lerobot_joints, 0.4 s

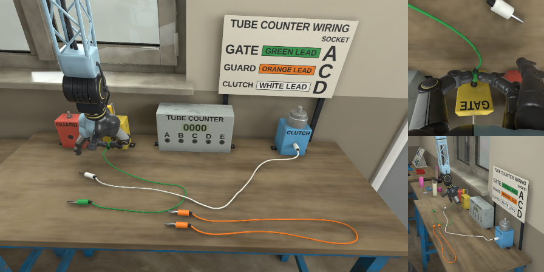R joints -36 64 5 111 -7 -17 -87, 553 446 854, 24 31 -92, -67 74 8, 7, tips 0 -17 159, 30 94 177, 0 13 161, -30 101 174. Torso joints 738. Base. Camera 237 -231 1342, 65 53 -54, 65 -76 4
{"j1.pos": -36.0, "j2.pos": 63.6, "j3.pos": 4.7, "j4.pos": 110.5, "j5.pos": -6.5, "j6.pos": -16.7, "j7.pos": -87.4, "grip.pos": 4, "thumb_x.pos": 0.0, "thumb_y.pos": -17.4, "thumb_z.pos": 158.9, "index_x.pos": 30.3, "index_y.pos": 94.2, "index_z.pos": 176.8, "middle_x.pos": 0.0, "middle_y.pos": 12.6, "middle_z.pos": 160.9, "ring_x.pos": -30.3, "ring_y.pos": 101.3, "ring_z.pos": 174.4, "t1.pos": 737.6, "forward.pos": 0.0, "left.pos": 0.0, "turn_left.pos": 0.0}

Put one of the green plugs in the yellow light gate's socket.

{"j1.pos": -35.5, "j2.pos": 63.9, "j3.pos": 5.1, "j4.pos": 109.1, "j5.pos": -7.8, "j6.pos": -15.4, "j7.pos": -87.8, "grip.pos": 0, "thumb_x.pos": 0.0, "thumb_y.pos": -5.3, "thumb_z.pos": 151.3, "index_x.pos": 30.3, "index_y.pos": 94.1, "index_z.pos": 176.9, "middle_x.pos": 0.0, "middle_y.pos": -5.8, "middle_z.pos": 148.9, "ring_x.pos": -30.3, "ring_y.pos": 106.9, "ring_z.pos": 171.0, "t1.pos": 737.6, "forward.pos": 0.0, "left.pos": 0.0, "turn_left.pos": 0.0}
